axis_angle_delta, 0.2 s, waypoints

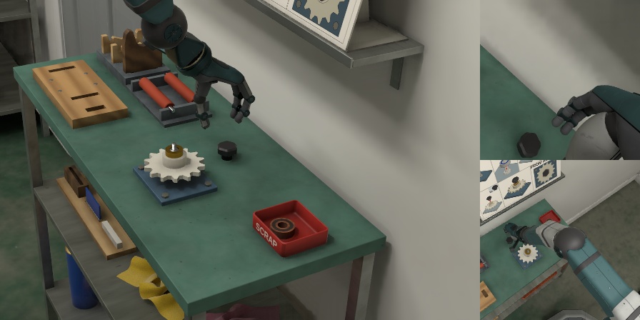R 710 99 95, 2 0 -100, 99 13 2, 48, tips 15 15 124, 24 78 125, 6 79 125. Camera 244 -1117 789, 33 79 -52, 93 -37 3

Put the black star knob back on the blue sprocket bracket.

position: 1.7 0.7 -2.5; rotation: -0.04 -0.47 0.88 0.5; gripper: 4.8; thumb: 0.0 0.0 0.0; index: 0.0 0.0 0.0; middle: 0.0 0.0 0.0
